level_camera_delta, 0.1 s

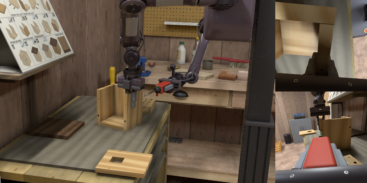R 131 462 1809, -49 -1 -87, -87 0 49, 42. L -18 472 1550, 0 100 0, 87 0 -50, 16. Base. Camera 595, 1 26 97, 100 -2 0

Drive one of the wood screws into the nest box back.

R495502494500500500490 L500500500500500500485 B500500500
